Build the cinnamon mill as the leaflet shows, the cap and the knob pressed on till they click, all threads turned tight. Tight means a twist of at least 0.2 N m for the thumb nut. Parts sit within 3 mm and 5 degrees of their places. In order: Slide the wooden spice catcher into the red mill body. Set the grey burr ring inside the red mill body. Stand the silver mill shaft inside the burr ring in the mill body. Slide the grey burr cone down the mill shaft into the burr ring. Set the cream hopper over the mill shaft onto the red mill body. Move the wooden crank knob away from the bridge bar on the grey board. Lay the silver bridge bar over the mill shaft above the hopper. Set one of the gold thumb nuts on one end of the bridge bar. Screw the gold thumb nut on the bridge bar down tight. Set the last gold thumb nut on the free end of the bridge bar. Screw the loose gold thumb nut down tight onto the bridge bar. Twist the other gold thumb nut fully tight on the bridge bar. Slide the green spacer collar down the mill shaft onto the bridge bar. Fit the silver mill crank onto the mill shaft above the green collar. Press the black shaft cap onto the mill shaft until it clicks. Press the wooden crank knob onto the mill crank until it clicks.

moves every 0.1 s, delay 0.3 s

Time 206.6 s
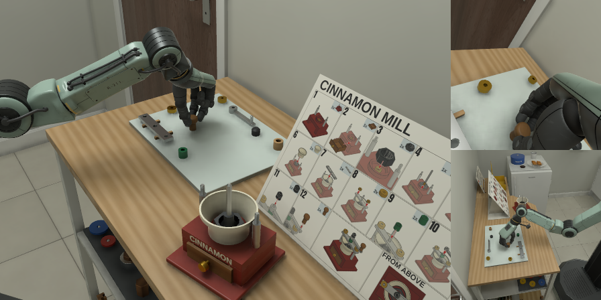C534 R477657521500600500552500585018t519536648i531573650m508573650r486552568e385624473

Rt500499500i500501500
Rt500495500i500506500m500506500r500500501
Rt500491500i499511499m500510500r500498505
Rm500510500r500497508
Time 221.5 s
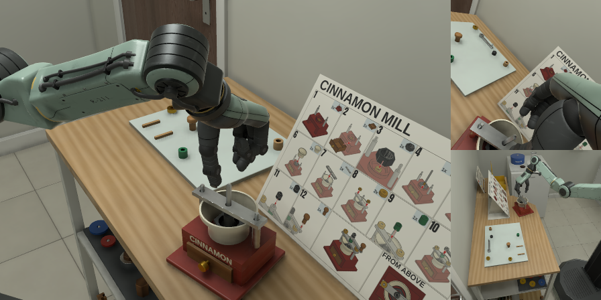C534 R500618412500600500563500577047t519517650i529598653m509569638r486548580e409585419

Rm501500493
Rm501499496
R500500505t500508501i500497501
R500502514t500512501i500494501
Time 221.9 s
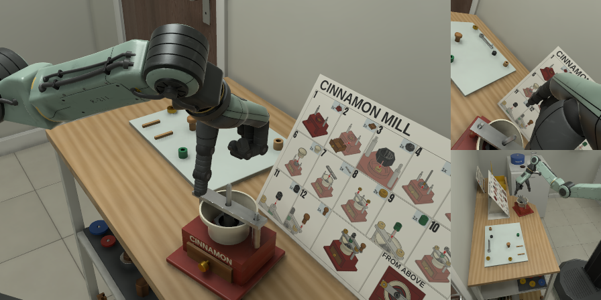C534 R500618412500600500563500577083t520487648i521625649m507553593r486548580e409585419

R499504527500501500500t500511501i500491501
R499506540t500509500i500491500
R499508548500501500500t500509500i500491500
R499508551500502500500t500511500i500490500
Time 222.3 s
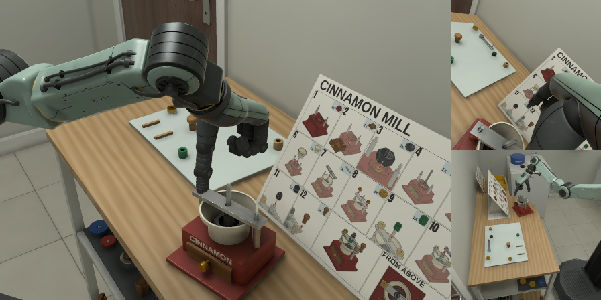C534 R500618415500600500563500577073t520494649i520621650m508552590r486548580e409587421

R499508552t500511500i500490500
R499508552501501500500t500511500i500490500
R499509552501502500500t500510500i500490500
R499509552t500510500i500489500
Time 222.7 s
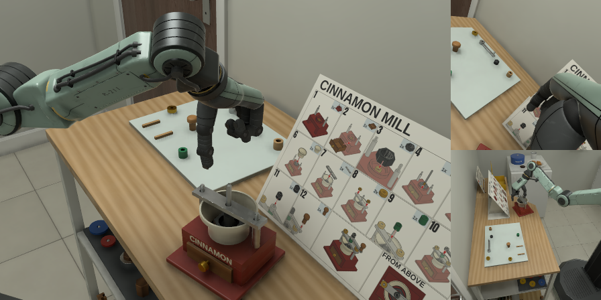C534 R499621435500600500565500576054t520507649i520608650m508552589r486548580e407598432

R499508552500501500500t500509500i500489500
R499508551500502500500t500498500i500499500
R499508551t500503499i500495499m500500499r500500499
R499508552501501500500t500499500i500499500m500500501r500500501
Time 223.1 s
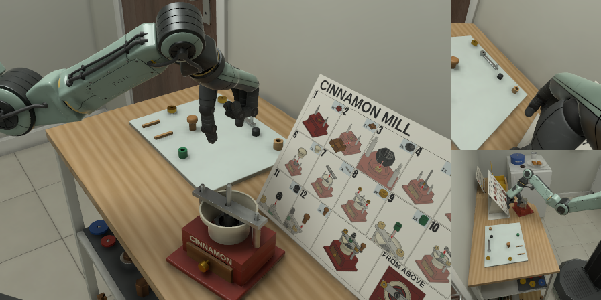C534 R498625458500600500567500574034t520520649i520594650m508552589r486548580e405605445

R499508552500502500500t500504500i500496500m500500501r500500501
R499508552t500500501i500500501
R499507551501501499500t500507499i500493499m500500498r500500498
R499508551501502500500t500501500i500499500m500500499r500500499
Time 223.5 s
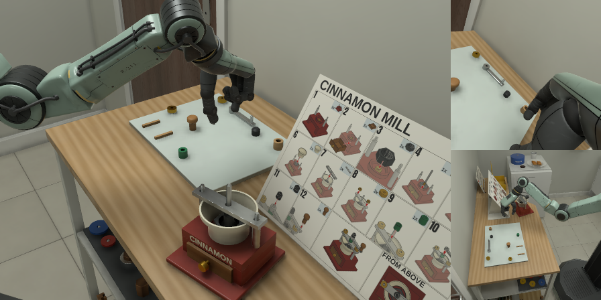C534 R497629481500600500569500573028t520523648i520588649m508552589r486548579e403609457

R499508551500502500500t500503500i500498500
R499508552t500508499i501493499m500500499r500500498
R499508552500501499500t500502500i500498500m500500501r500500501
R499508551500502499500t499498500i499502500
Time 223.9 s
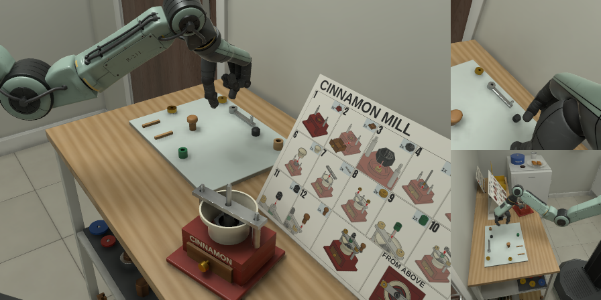C534 R497633505499600500571500571022t520527648i520585649m508552589r486548579e401610469

R499508551501502499500t500495501
R499508552501502499500
R499507550t500499500
R499507548500501500500
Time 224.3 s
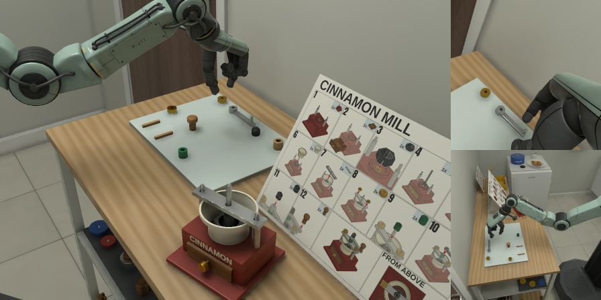C534 R496636528500600499572501569018t520530648i520583650m508552589r487548580e400608480

R499506540
R500504528500501499500
R500502516
R500501506
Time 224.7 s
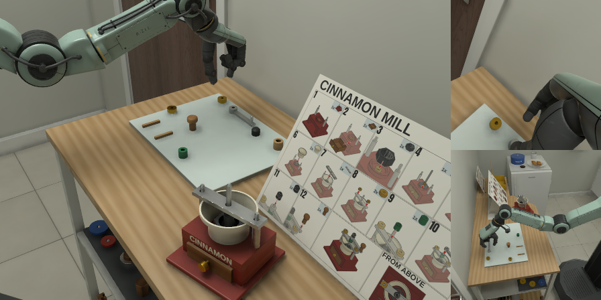C534 R495640550499600500574501567022t520527649i520585650m508552590r486548580e401603492

hold
hold
R500506499
R500513499
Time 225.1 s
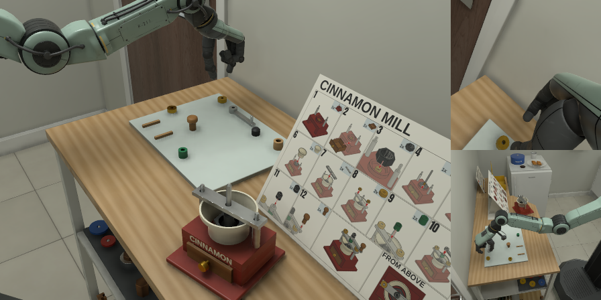C534 R495641559500600499574501567022t519527649i520585650m508552590r486548580e401600497

R500523500
R500530500
R500532500
R500529499
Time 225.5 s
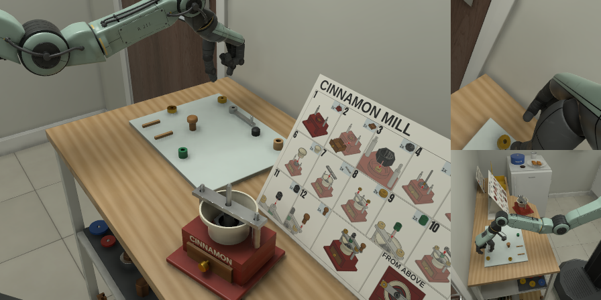C534 R495643559500600500574500567022t519527649i520585650m508552590r486548580e400600496

R500521499
R500513500
R500506500
R499502500
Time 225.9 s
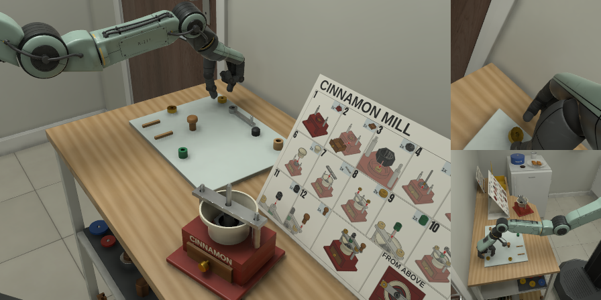C534 R495658559500600500574501567022t519527649i520585650m508552590r486548580e399602496

hold
hold
Rt500504500i500498500
Rt500505500i500496500
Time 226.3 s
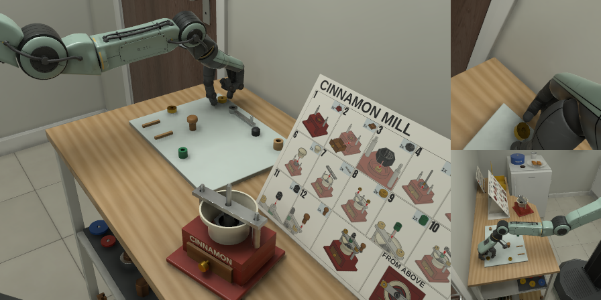C534 R495661559500600500574500567022t519527649i520585650m508552590r486548580e399602496

Rt500505500
Rt500504500i501496500
Rt500504500i501496500
Rt500504500i500496500
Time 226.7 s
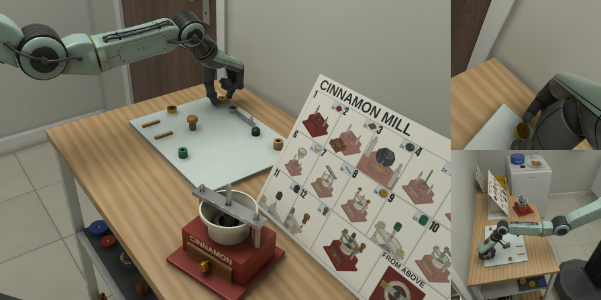C534 R495661559500600500574500567017t520531649i520583650m508552589r486548580e399602496

Rt500504500i500496500
Rt500500499i499500500
Rt500504499i501496499m500500499r500500498
Rt500509497i501491497m500500496r500500496
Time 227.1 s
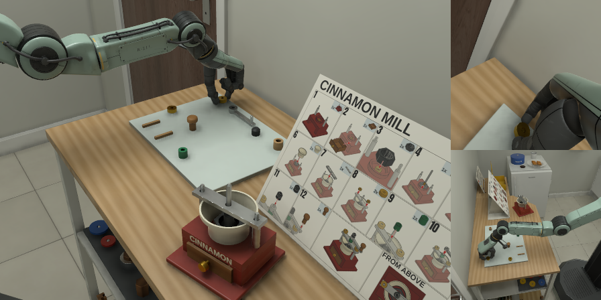C534 R495661559500600500574500567011t520535649i520579650m508552589r486548580e399602496

Rt501512497i502488497
Rm500500496r500500496
R500495500m500500496r500500497
R500486500m500500496r500500497
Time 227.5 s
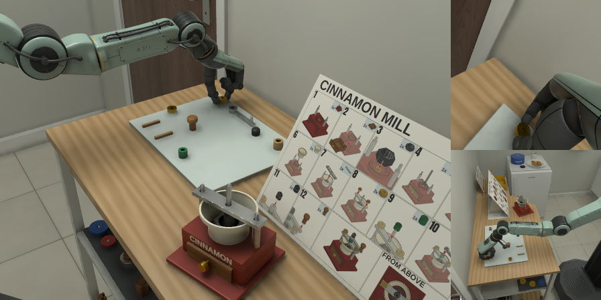C534 R495661559500600500574500567010t520536648i521578650m508552588r486548578e399602496

R499480490500501500500m500500496r500501497
R498480473
R497483459m500500496r500501497
R498484452501501501500
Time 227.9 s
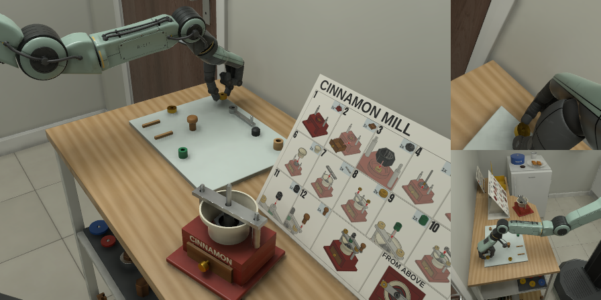C534 R495657558500600500575500567009t520536648i521577650m508552582r487548573e399602496

R497486449500501501500m500501497r500501497
R497487449499501501500
R497487450500501501500
R497486449500501501500m500501499r500501499
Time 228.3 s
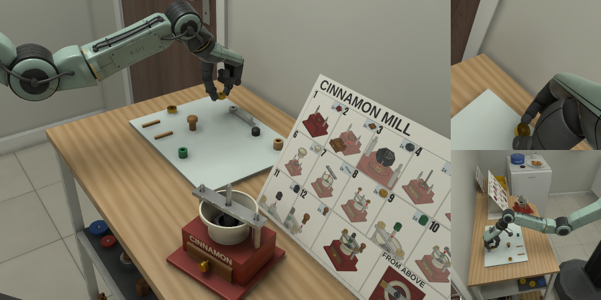C534 R494650543501600501576499566009t520536648i521577650m508552578r486550570e396610487

R496486449
R497486449499501500500
R497487449
R497487449500501501500
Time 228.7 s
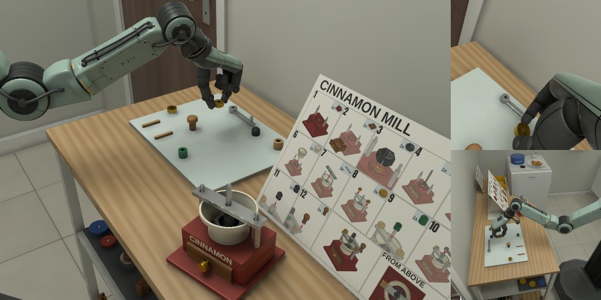C534 R493643518501600501577499564010t520536648i521577650m508554576r486551568e395616476

R497487449500502501500
R497486449
R496486450
R497486450500501501500
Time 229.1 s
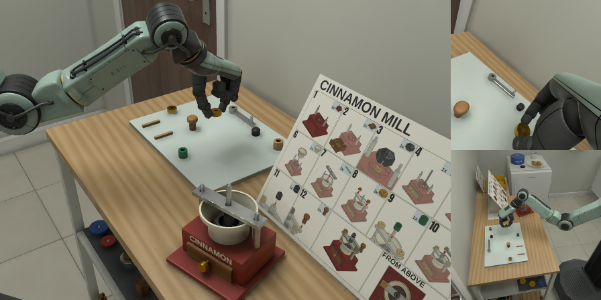C534 R492638498501600501578499563010t520536648i521577650m508554576r486551567e394618466

R497486450
R497486450499501501500
R497486450499502500500
R497486450
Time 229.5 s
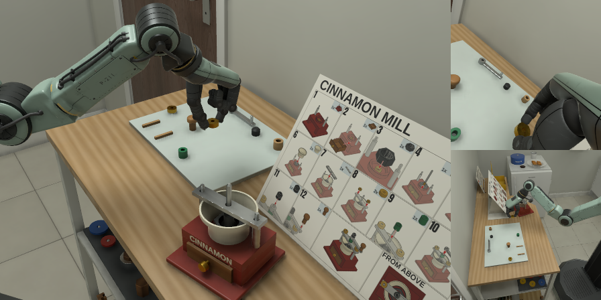C534 R491631473500600501579499561010t520536648i521577650m508554576r486551567e395617455

R497486450
R497485450500501501500
R497486450
R496486451500501500500
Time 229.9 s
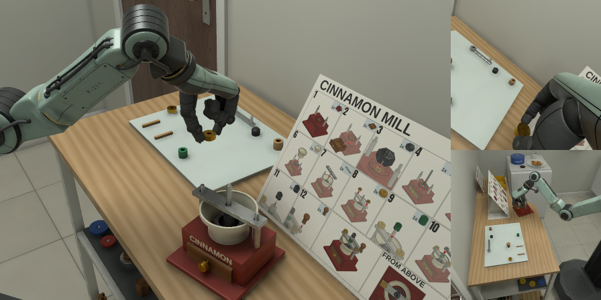C534 R490625450501600500580499560010t520536648i521577650m508554576r486551567e397614444

R497494458499501500500
R498508469499501500500
R499518482
R499519494
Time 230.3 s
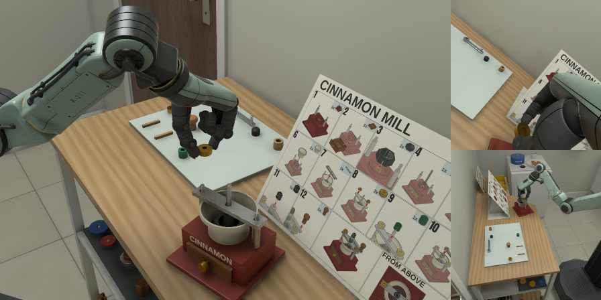C534 R489619428500600501581499559010t520536648i521577650m508554576r486551567e399609432

R500514499
hold
hold
R500500501
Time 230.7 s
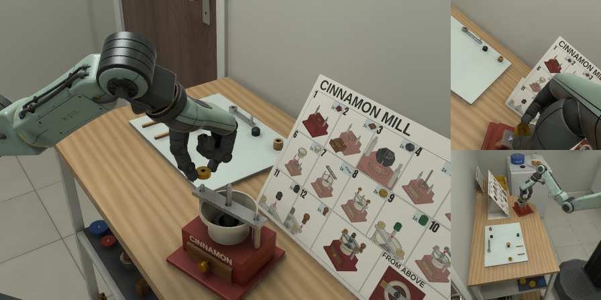C534 R488626421500600500581500558010t520536648i521577650m508554576r486551567e397609428

hold
hold
hold
R498501500
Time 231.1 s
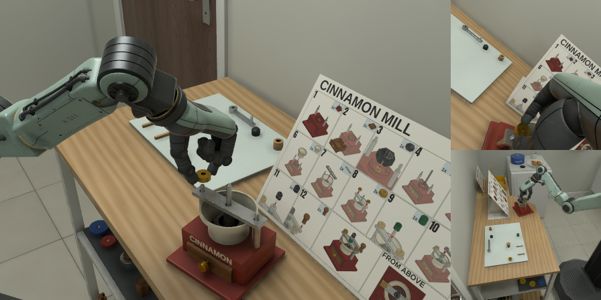C534 R488627421500600500581500558010t520536648i521577650m508554576r486551567e396610428

R497503500
R498504500
R500503500
R500503500
R500503500
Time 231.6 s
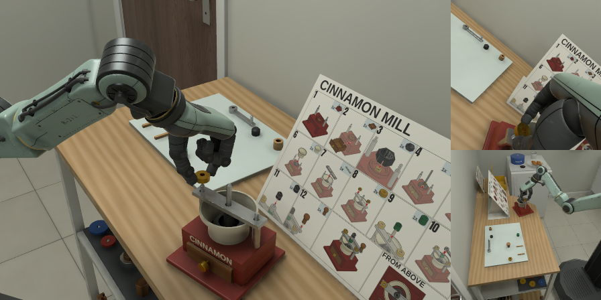C534 R488628421500600500581500558010t520536648i521577650m508554576r486551567e396611428

R499504500
R499504500
R500504500
R500504500
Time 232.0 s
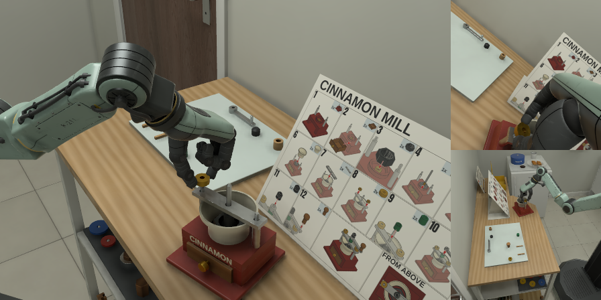C534 R488629421500600500581500558010t520536648i521577650m508554576r486551567e395611428

R500504500
R500503500
R500502500
hold
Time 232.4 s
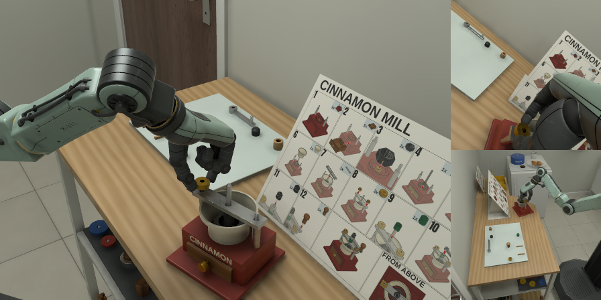C534 R488631421500600500581500558010t520537648i521577650m508554576r486551567e395612429

hold
Rt501505499i501495499m500500501r500500501
Rt500496500i500504500m500500503r500499502
Rt498496500i502505500r500499503
Rt492498500i507502500m500500503r500499503
Rt486503500i513497500m500500503r500500503
Rt484508500i514492500
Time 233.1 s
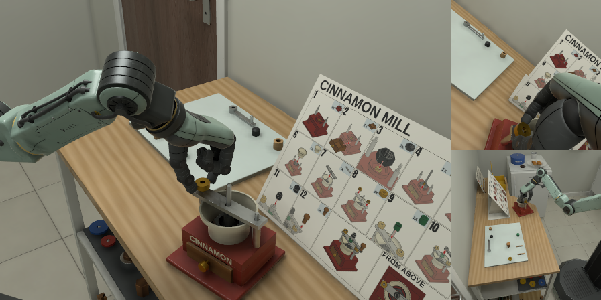C534 R488632421500600500581500558012t520536648i521578650m508554577r486551568e394612429

Rt490509500i510492500m500500502
Rt498509500i502491499r500500501
Rt506510499i496490498
Rt509511499i493489497m500500501r500499501
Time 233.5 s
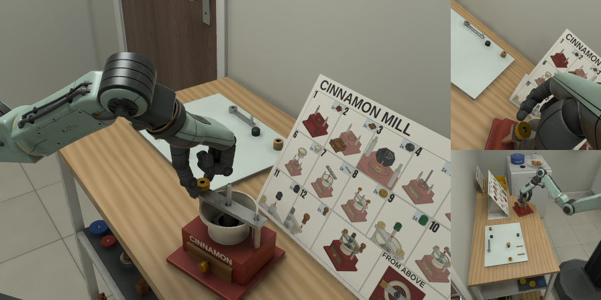C534 R488632421500600500581500558012t508535648i532579650m508554580r486550572e394612429

Rt510506499i495493498
Rt510506499i495494498r500500501
Rt511506499m500500501
Rt512506498i494494497
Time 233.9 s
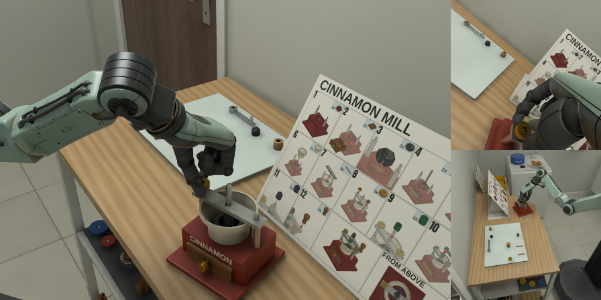C534 R488632421500600500581500558000t504544648i536569649m508554582r486550573e394612429

Rt513507498i493494497
Rt514508497i493493496
Rt513510497i493492497
Rt512511496i495491497
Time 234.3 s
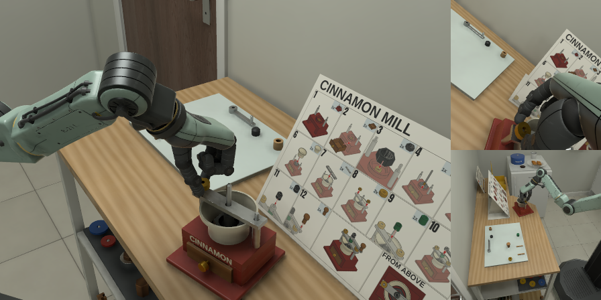C534 R488632421500600500581500558003t507541648i532572650m508554583r486550574e394612429

Rr500500501
Rt503499500i498501500
Rt502496500i499504500
Rt501496500i499505500
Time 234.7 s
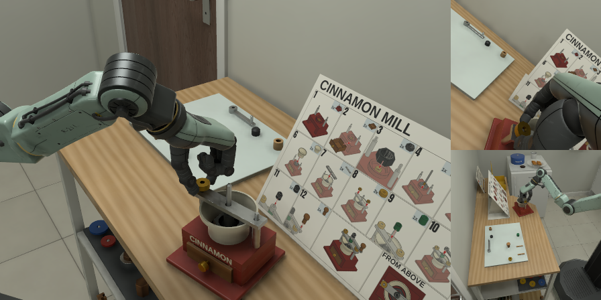C534 R488632421500600500581500558009t518537649i522577650m508554583r486550574e394612429

Rt495497500i504503500
Rt487501500i511499500
Rt482507500i516494500
Rt485509500i514491500
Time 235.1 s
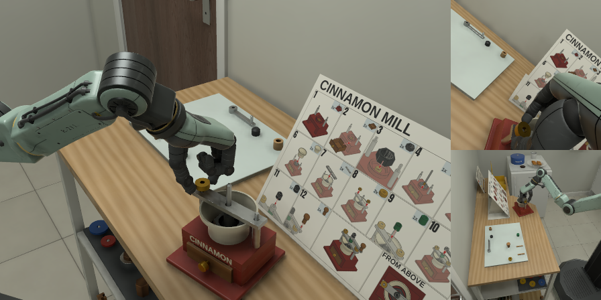C534 R488632421500600500581500558015t522533648i520580650m508554583r486550575e394612429

Rt494510499i506491499
Rt504510499i498490498
Rt509511499i493489497
Rt510507500
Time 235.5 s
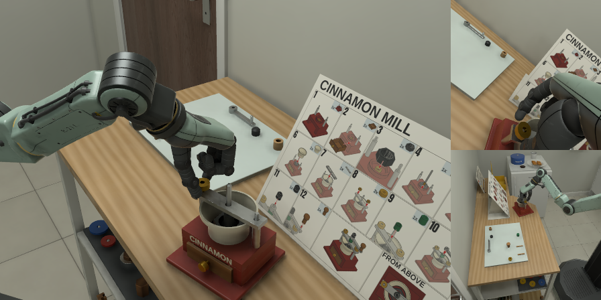C534 R488632421500600500581500558010t505536649i535578650m508554583r486550575e394612429

Rt510506499i496494498
Rt510506499i495494498
Rt511507498i494495497
Rt512507498i493495497
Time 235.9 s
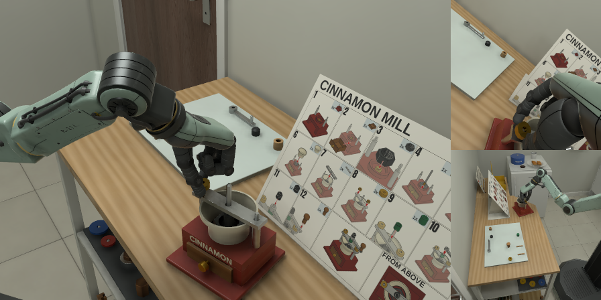C534 R488632421500600500581500558000t504543649i535569649m508554583r486550575e394612429

Rt513508497i493494497
Rt512509497i493492497
Rt511511496i494491497
Rt510512496
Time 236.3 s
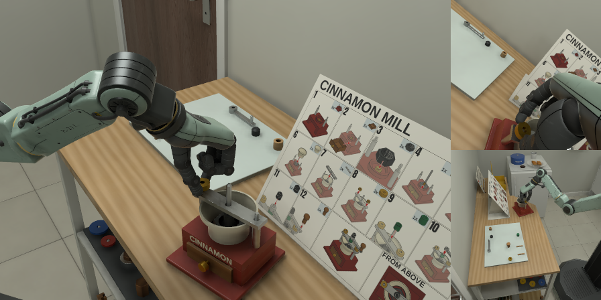C534 R488632421500600500581500558005t509539649i531573650m508554583r486550575e394612429

Rt505500499i498501500
Rt502497500i499503500
Rt501496500i499505500
Rt498497500i502503500
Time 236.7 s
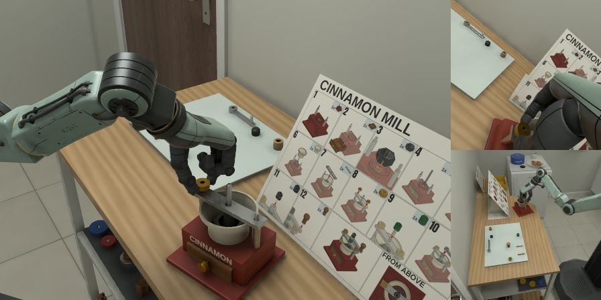C534 R488632421500600500581500558009t519537648i521576650m508554583r486550575e394612429

Rt490499500i508501500
Rt484504500i515496500
Rt483509500i515492500
Rt490510500i509491500
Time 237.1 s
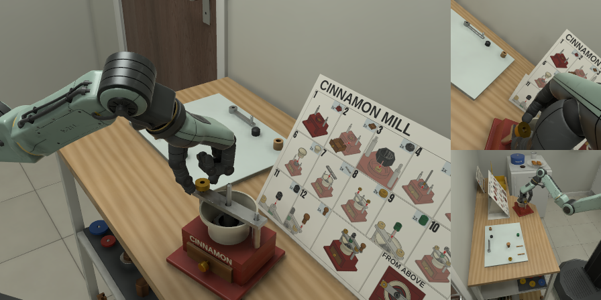C534 R488632421500600500581500558015t521533648i520581650m508554583r486550575e394612429

Rt500510500i501491499
Rt508511499i495489498
Rt510511499i494489497
Rt510506499i495494498
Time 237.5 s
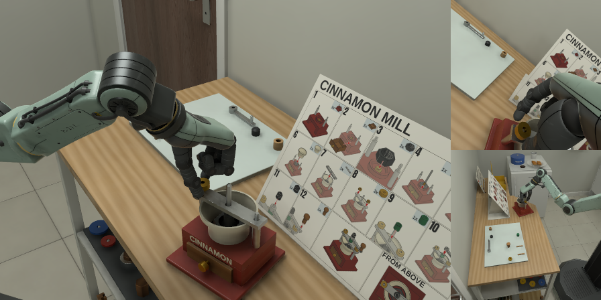C534 R488632421500600500581500558005t501540649i538574650m508554583r486550575e394612429

Rt510505499
Rt511505499i494495497
Rt512506498i494494497
Rt512507498i493494497
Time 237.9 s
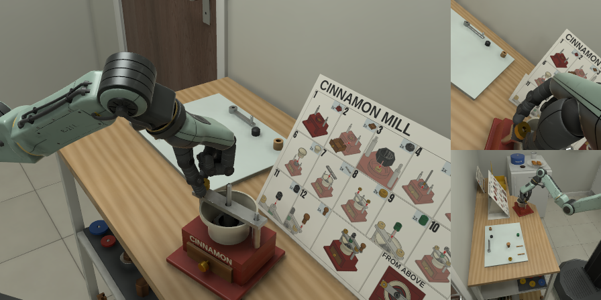C534 R488632421500600500581500558000t504544648i535569650m508554583r486550575e394612429

Rt513508497i493493497
Rt513510497i494492497
Ri495490497
Rt509512496
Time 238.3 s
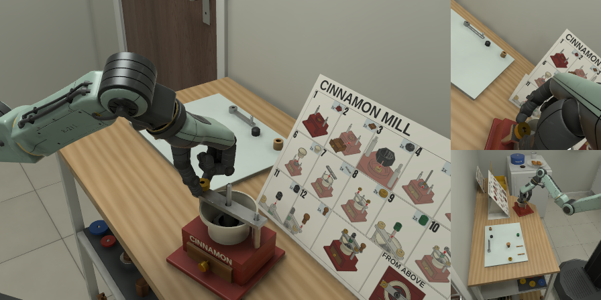C534 R488632421500600500581500558006t510539649i529574650m508554583r486550575e394612429

Rt504499499i498502500
Rt502496500i499505500
Rt500496500i500504500
Rt494498500i506502500
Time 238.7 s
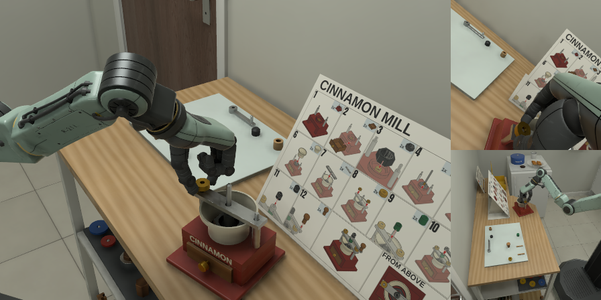C534 R488632421500600500581500558010t519537649i521577650m508554583r486550575e394612429

Rt486502500i513498500
Rt482507500i516493500
Rt487509499i512491499
Rt496509500i504491499
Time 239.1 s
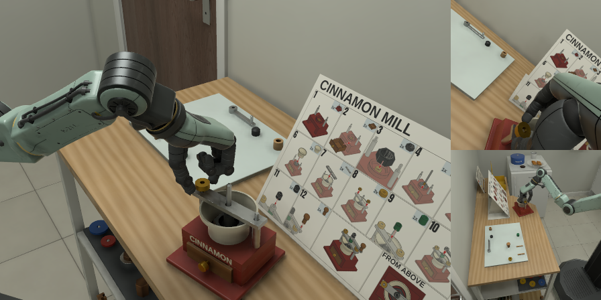C534 R488632421500600500581500558016t519533648i522581650m508554583r486550575e394612429

Rt505510499i497490498
Rt509511499i493489497
Rt510507499i495493498
Ri496494498
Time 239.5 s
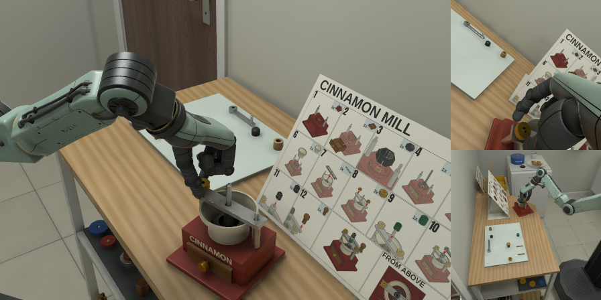C534 R488632421500600500581500558002t502541648i539572650m508554583r486550575e394612429

Rt510506499i495494498
Rt511506498i494495497
Rt512507498i493495497
Rt513508497i493494497
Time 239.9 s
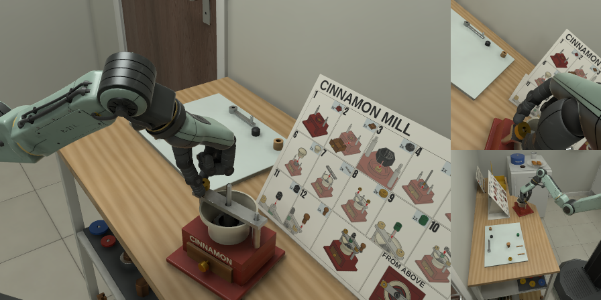C534 R488632421500600500581500558000t505543648i535570650m508554583r486550575e394612429

Rt513509497i493492497
Rt512510497i494491497
R499500500t510512496
Rt504500499i498501500
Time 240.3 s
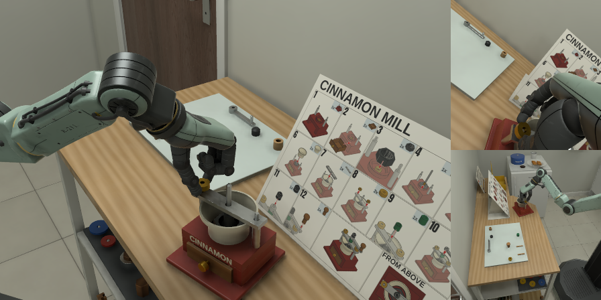C534 R488632421500600500581500558006t510539649i529574650m508554583r486550575e394612429

Rt502497500i499504500
Rt501496500i499504500
Rt497497500i503503500
Rt489500500i510499500
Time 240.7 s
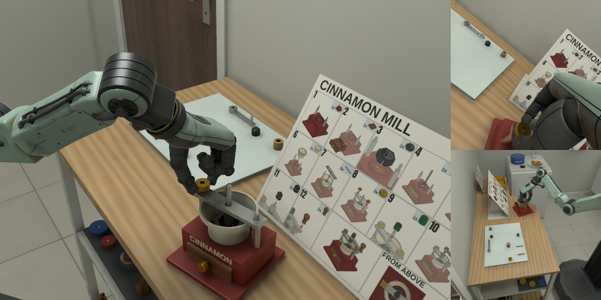C534 R488632421500600500581500558010t520536648i521578650m508554583r486550575e394612429

Rt483505500i515495500
Rt484509500i515492500
Rt492509499i508492499
Rt502510499i500490498
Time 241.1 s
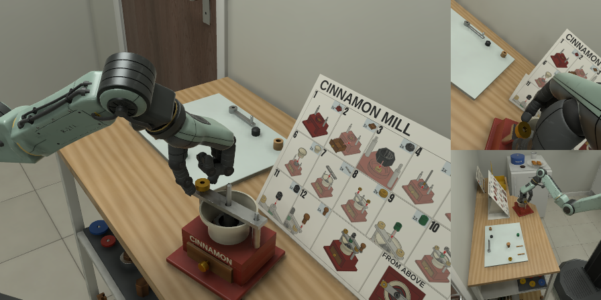C534 R488632421500600500581500558016t516533648i525581650m508554583r486550575e394612429

Rt508511499i494489497
Rt509510499i494490497
Rt509506500i495494499
Rt510505499i495494498
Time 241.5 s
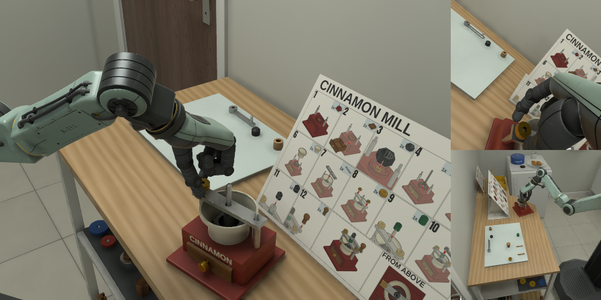C534 R488632421500600500581500558000t502543648i538571649m508554583r486550575e394612429

Rt511505499i494494498
Rt512506498i494494497
Rt513507498i493494497
Rt513509497i493493497
